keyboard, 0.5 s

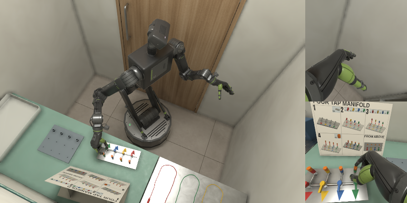R -271 1445 463, 43 85 -30, -57 0 -82, 18, tips 16 23 125, 15 70 125, 6 44 72, -10 40 66, -21 39 59. L 577 1359 852, 34 49 -80, -90 -9 -43, 96, tips 15 12 123, 21 -106 124, 4 -106 125, -13 -107 122, -28 -104 102. Base. Camera 1542, 3 86 50, 100 -3 0

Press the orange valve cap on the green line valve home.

R> d2 f17 w4 i1 j1 x1 index 0 0 1 middle 0 0 1 L> w2
